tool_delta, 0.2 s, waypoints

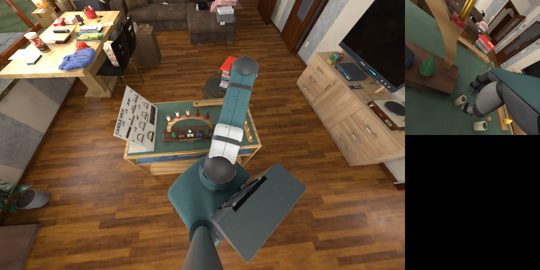R 148 863 494, 0 100 0, 28 0 96, 27, tips 15 26 125, 24 68 125, 7 68 125. Base. Camera 1709, 0 87 50, 100 0 0

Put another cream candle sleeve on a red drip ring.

R498510523500500500499t500500500i500500500m500500500 B500500500
